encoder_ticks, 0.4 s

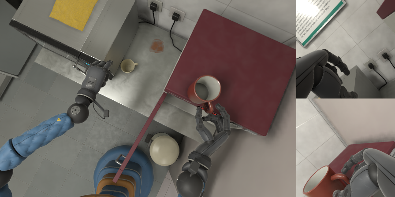R joints 62 25 -11 111 -1 -96 103, 631 -346 1344, 92 27 -29, 27 -96 -1, 20, tips 21 18 124, 26 75 125, 6 35 96, -12 37 101. L joints 111 10 -118 66 36 -36 88, 765 27 1177, 58 -9 -81, -79 18 -59, 20, tips 21 -18 124, 26 -75 125, 6 -35 96, -12 -36 101. Torso joints 406. Camera 587 -163 1896, 11 1 -99, 12 -99 0
2757,2331,1922,3315,2042,958,3225,20,21,18,124,26,75,125,6,35,96,-12,37,101,3313,2163,711,2799,2458,1635,3053,20,21,-18,124,26,-75,125,6,-35,96,-12,-36,101,406

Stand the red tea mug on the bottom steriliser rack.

2757,2331,1921,3315,2040,958,3225,0,21,39,124,25,59,122,6,35,96,-12,36,102,3313,2163,711,2800,2458,1635,3053,21,21,-18,123,26,-75,124,6,-36,95,-12,-36,101,406
